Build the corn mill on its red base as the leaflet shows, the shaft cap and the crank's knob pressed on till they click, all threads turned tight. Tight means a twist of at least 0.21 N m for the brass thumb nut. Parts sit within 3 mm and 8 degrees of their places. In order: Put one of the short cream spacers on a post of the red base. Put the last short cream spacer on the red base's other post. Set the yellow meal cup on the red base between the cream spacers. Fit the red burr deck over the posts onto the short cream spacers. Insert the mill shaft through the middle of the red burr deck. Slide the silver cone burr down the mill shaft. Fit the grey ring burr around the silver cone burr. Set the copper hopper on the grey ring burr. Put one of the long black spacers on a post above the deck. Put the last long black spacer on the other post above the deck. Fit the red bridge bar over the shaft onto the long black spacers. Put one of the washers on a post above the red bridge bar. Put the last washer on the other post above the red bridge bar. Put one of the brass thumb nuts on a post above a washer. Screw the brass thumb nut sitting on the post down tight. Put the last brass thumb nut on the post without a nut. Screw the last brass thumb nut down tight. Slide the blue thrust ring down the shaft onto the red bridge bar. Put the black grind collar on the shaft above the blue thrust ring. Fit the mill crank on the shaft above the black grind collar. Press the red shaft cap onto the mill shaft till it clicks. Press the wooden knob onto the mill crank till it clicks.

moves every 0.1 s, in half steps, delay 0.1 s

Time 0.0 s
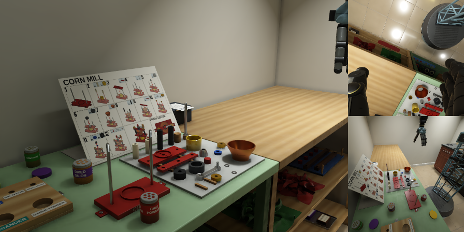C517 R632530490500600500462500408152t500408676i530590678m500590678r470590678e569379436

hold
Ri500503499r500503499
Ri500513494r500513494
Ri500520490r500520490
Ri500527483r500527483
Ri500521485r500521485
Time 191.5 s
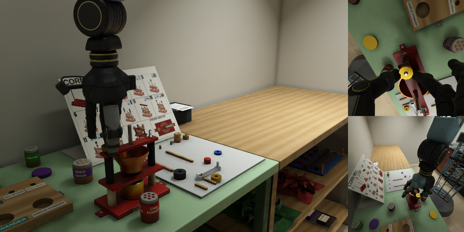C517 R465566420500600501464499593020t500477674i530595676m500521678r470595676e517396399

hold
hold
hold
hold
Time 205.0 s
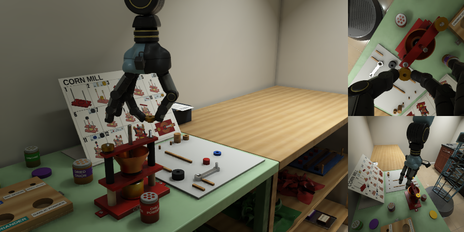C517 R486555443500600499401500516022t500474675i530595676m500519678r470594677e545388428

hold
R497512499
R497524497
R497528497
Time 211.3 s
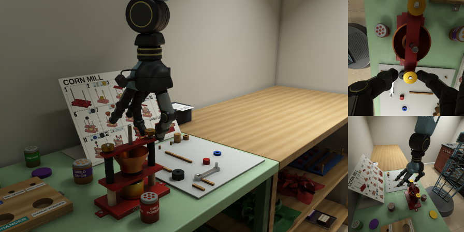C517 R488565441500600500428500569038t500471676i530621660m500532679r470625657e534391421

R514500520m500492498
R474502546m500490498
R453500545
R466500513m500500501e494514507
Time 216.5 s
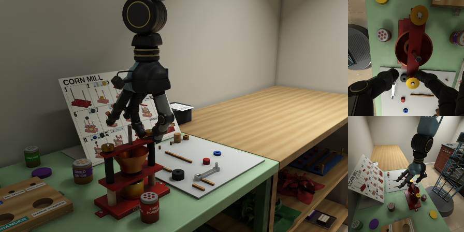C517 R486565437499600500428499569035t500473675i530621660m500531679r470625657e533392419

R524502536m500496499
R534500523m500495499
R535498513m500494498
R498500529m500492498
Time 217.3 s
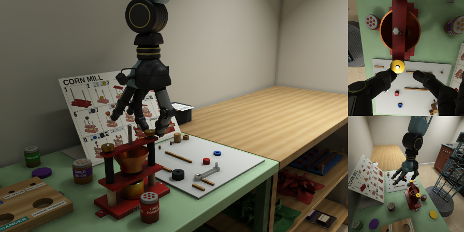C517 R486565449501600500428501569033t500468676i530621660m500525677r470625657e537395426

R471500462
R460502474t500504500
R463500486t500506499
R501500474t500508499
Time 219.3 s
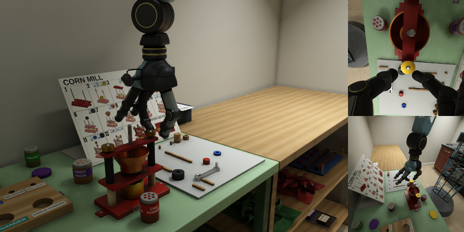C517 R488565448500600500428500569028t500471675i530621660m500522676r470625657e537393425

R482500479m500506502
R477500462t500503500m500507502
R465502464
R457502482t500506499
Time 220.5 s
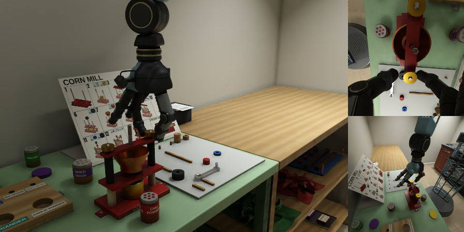C517 R487565441500600500428500569037t500472676i530621660m500532679r470625657e535392421

R520500518m500493499
R477500543m500491498
R454502547m500492498
R463502516m500499500
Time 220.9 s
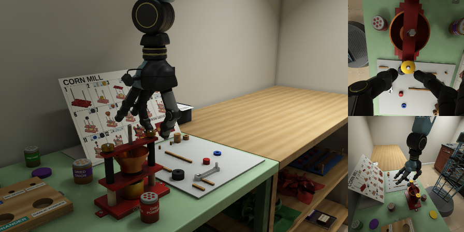C517 R488565448500600500428500569032t500471676i530621660m500526678r470625657e537393425

R483500478m500502501
R477498462m500503501
R464500466t500504499
R457502482
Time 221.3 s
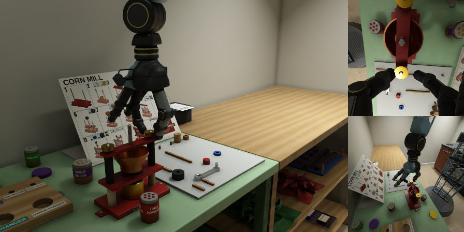C517 R484565445500600500428500569037t500466677i530621660m500526678r470625657e535394424

R479500482t500507498
R524498461t500509498
R550498458t500508498
R541498483t500502500
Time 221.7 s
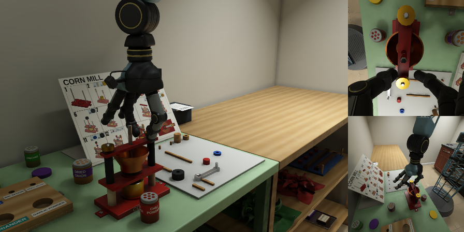C517 R483565439500600500428500569033t500471676i530621660m500527678r470625657e532394420

R518500519t500499500
R518502536t500498501
R531502531m500495498
R538500516t500498500m500494498
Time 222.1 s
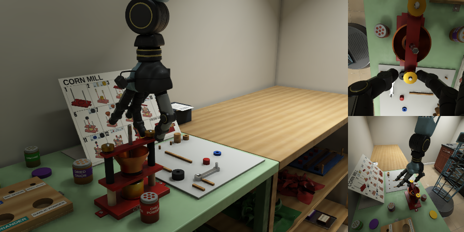C517 R488565441500600500428500569037t500472676i530621660m500532679r470625657e534392421

R520500518t500499500m500493498
R477500543m500491498e509518529
R454500547m500492498
R464500518m500499500
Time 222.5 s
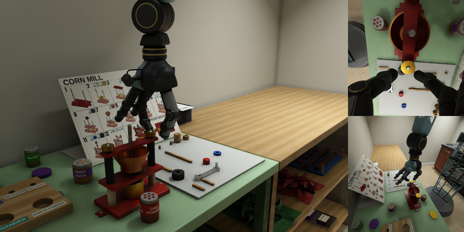C517 R488565447500600500428500569032t500471676i530621660m500526677r470625657e537393425

R482502479m500502501
R477498462
R466500466t500504499
R460500483t500506499m500501500
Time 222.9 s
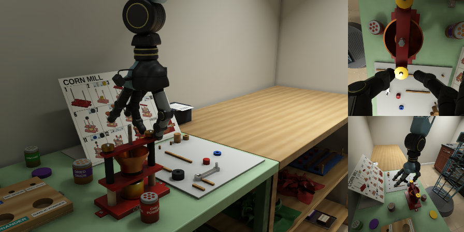C517 R484565445500600500428500569038t500466677i530621660m500527678r470625657e535395425

R472500489t500508498
R499498481t500509498
R523498483t500510498
R537500501
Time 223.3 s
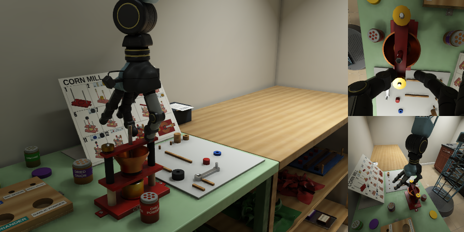C517 R481566441500600500428500569033t500471676i530621660m500527678r470625657e532395422

R532500518500486500500t500500501
R517502517500458500500t500497500
R505500507500432500500t500497500
R500500500500422500500t500498500
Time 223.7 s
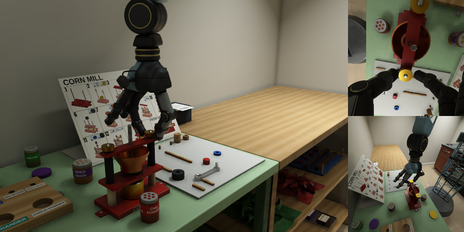C517 R486566443500600500416500555032t500472676i530621660m500527678r470625657e535393424

R499500498500420500500
R500502500500420500500e530514540
R500502500500434500500
R501500502500464500500
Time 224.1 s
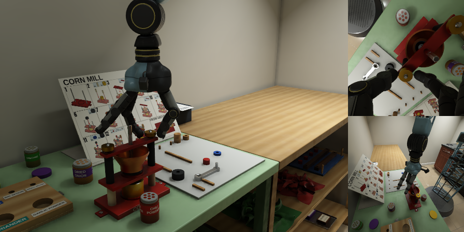C517 R486566443500600500400500502033t500471676i530621660m500527678r470625657e540395431

hold
hold
Rt500501500i500504497m500499500
Rt500504500m500495500
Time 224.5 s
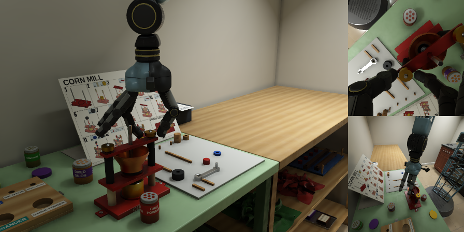C517 R486566443500600500400500493033t500471676i530621660m500527678r470625657e542396433

hold
Rt500504500m500495500
Rt500503499m500494498
Rt500513495i500495504m500478491r500494505
Rt500523491i500493506m500465483r500493506
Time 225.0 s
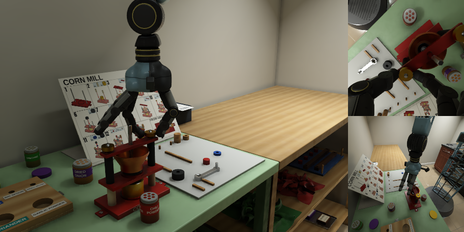C517 R486566443500600500400500493027t500474676i530624657m500524678r470625657e542396433

Rt500529487i500493506m500455476r500492506
R500498496499502498500t500531485i500492506m500452472r500492506
R501498491499516498500t500532483i500492506m500451469r500492506
R500498489499536498500t500530485i500492506m500454471r500492505
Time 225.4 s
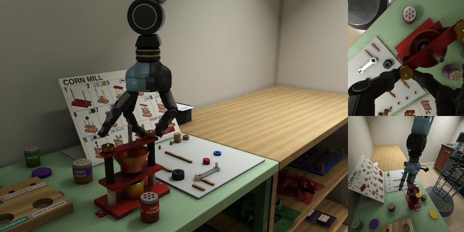C517 R486566444500600500400500495020t500477674i530615665m500520677r470615665e542396433

R500498489498548501500t500529486i500492505m500455473r500492505
R498498490498552501500i500492505m500456474r500492505
R498498490500552500500t500528486i500493504r500492505
R496498489499552498500i500493504r500492504
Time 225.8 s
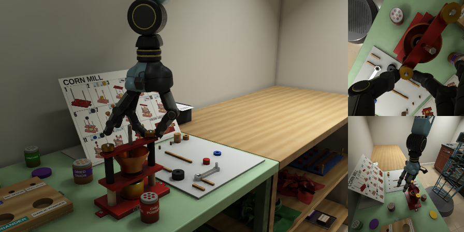C517 R486566444499600500404499527019t500478674i530605671m500520677r470605671e540395430

R496498489499552498500r500492504
R494498489498552501500
R494498489500552500500i500497501m500457475r500496502
R491498488500554500500
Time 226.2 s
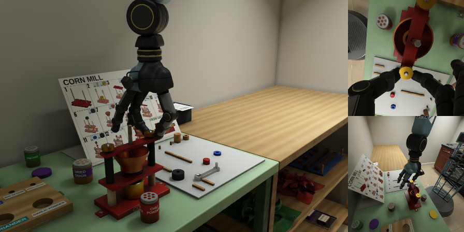C517 R487566444500600500419500559019t500478674i530600675m500519677r470596675e537394426

R491498488500554500500
R489498489498552501500i500497501
R488498492498536501500
hold
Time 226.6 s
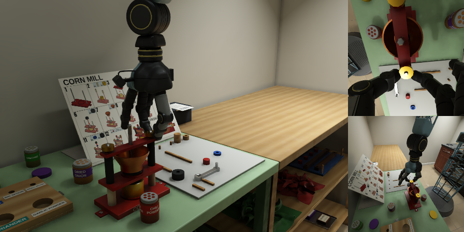C517 R487566444500600500444500583019t500478674i530596676m500520677r470595676e533393422

Rm500456474
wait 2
Rt500516493m500474488
Rt500502499m500497499
Rt500499500m500500501
Rm500501500
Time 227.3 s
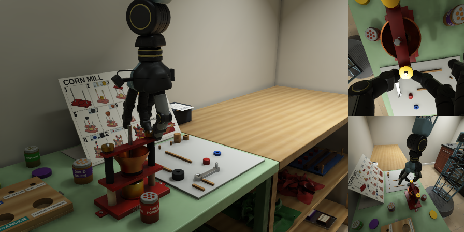C517 R487566444500600500446500584021t500476674i530595676m500520677r470595676e533393421

R492498495t500501499
Rm500499499
Rt500499500m500500499
R500500500t500499500
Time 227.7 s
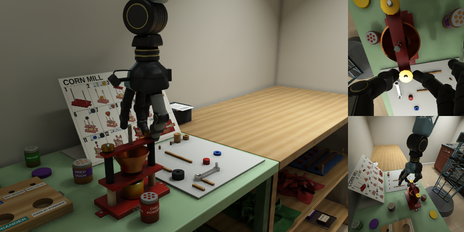C517 R486566443500600500447500585026t500474674i530595676m500523678r470595676e532393420

hold
Rt500500499m500499499
hold
hold
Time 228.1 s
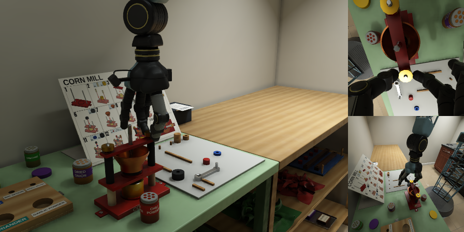C517 R486566443500600500447500585027t500473674i530595676m500523677r470595676e533393421

hold
hold
R500500500502500499500
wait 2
Rt500501500
